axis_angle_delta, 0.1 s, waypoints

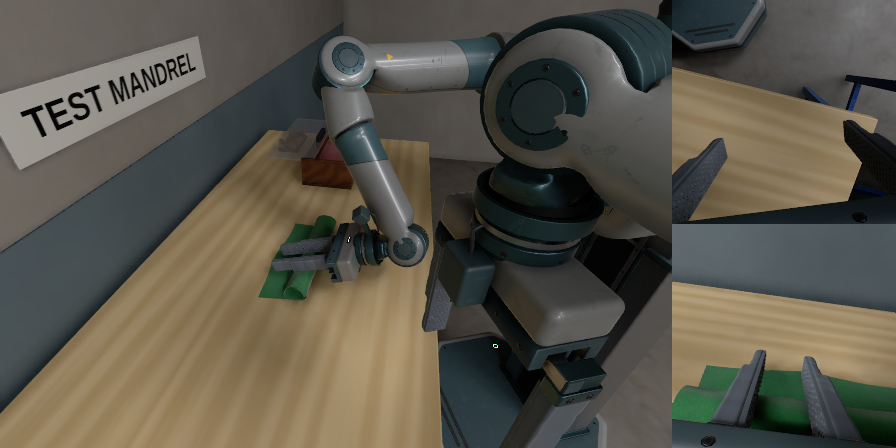R 645 -101 32, 87 -40 -30, -41 -91 0, 40. L 496 317 210, 0 0 -100, 0 100 0, 128. Base. Camera 654 477 519, -17 -80 -58, -98 20 0

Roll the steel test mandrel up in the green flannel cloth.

right position: 4.2 -2.0 -1.2; rotation: 0.21 0.95 0.22 1.2; gripper: 4.0
left position: 0.0 0.0 0.0; rotation: 0.99 -0.11 0.02 0.1
base: 0.0 0.0 -0.1
